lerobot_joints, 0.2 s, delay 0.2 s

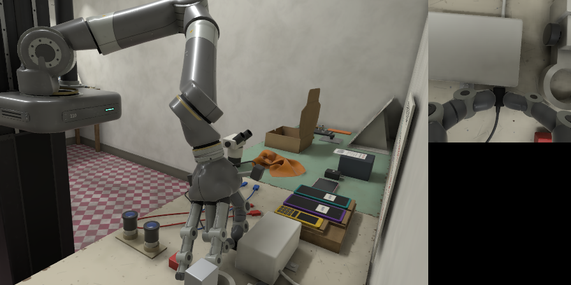R joints -44 66 -62 119 -59 -54 -149, 617 -62 800, 37 -4 -93, -15 -99 -2, 9, tips 0 -17 159, 30 126 155, 0 14 160, -30 126 155. Torso joints 752. Camera 751 -535 1146, -36 89 -28, 92 39 7
{"j1.pos": -44.2, "j2.pos": 66.3, "j3.pos": -61.7, "j4.pos": 118.9, "j5.pos": -59.3, "j6.pos": -54.5, "j7.pos": -149.1, "grip.pos": 6, "thumb_x.pos": 0.0, "thumb_y.pos": -17.5, "thumb_z.pos": 159.3, "index_x.pos": 30.3, "index_y.pos": 126.5, "index_z.pos": 155.3, "middle_x.pos": 0.0, "middle_y.pos": 14.5, "middle_z.pos": 160.3, "ring_x.pos": -30.3, "ring_y.pos": 125.9, "ring_z.pos": 155.2, "t1.pos": 752.2}

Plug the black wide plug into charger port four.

{"j1.pos": -47.8, "j2.pos": 67.2, "j3.pos": -62.6, "j4.pos": 121.3, "j5.pos": -57.3, "j6.pos": -51.7, "j7.pos": -151.2, "grip.pos": 11, "thumb_x.pos": 0.0, "thumb_y.pos": -21.8, "thumb_z.pos": 159.5, "index_x.pos": 30.3, "index_y.pos": 125.7, "index_z.pos": 155.8, "middle_x.pos": 0.0, "middle_y.pos": 17.4, "middle_z.pos": 160.4, "ring_x.pos": -30.3, "ring_y.pos": 126.2, "ring_z.pos": 155.0, "t1.pos": 752.1}
